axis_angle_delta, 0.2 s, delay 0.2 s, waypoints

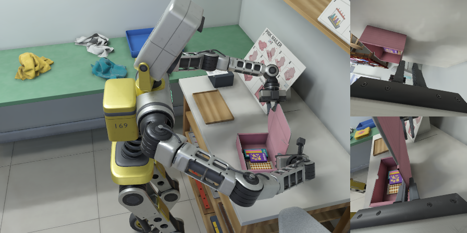R 546 -92 119, 1 83 -56, 100 -1 0, 6. L 583 132 125, -4 -75 -66, 100 -5 0, 20. Base. Camera 33 -965 1121, 7 75 -66, 100 -9 0

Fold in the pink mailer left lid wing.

right position: 0.1 0.0 -0.4; rotation: -0.98 0.14 0.11 0.8; gripper: 0.0
left position: -2.1 -0.8 -0.5; rotation: -0.96 -0.01 -0.27 1.9; gripper: 4.2
base: 0.0 0.0 0.0
